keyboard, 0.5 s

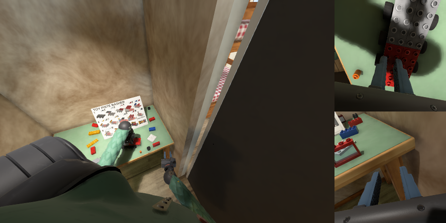R 3 919 412, -7 33 94, 100 5 6, 35. L -298 849 481, 0 100 0, -5 0 100, 14. Base. Head 25 45. Camera 912, 0 71 70, 100 0 0

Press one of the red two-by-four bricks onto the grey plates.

L> a97 r28 s15 q8 z40
